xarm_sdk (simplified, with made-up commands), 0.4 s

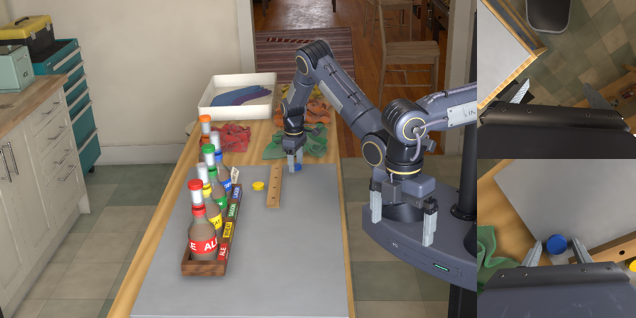R -37 -675 885, 0 0 -100, 93 38 0, 60. L 429 119 1189, 0 0 -100, 0 100 0, 110. Base. Camera 1246 708 1829, -54 -72 -43, -77 63 -9
right.set_servo_cartesian([-37.3, -675.1, 885.4, 180.0, 0.1, 112.1])
right.set_gripper_position(465)
left.set_servo_cartesian([428.9, 119.4, 1189.0, 179.9, -0.1, -180.0])
left.set_gripper_position(850)
base.move(0.0, 0.0, 0.0)

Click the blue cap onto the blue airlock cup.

right.set_servo_cartesian([-37.3, -675.2, 885.3, 180.1, 0.2, 112.1])
right.set_gripper_position(179)
left.set_servo_cartesian([428.8, 119.2, 1189.1, 180.0, 0.0, -180.0])
base.move(0.1, 0.1, 0.0)
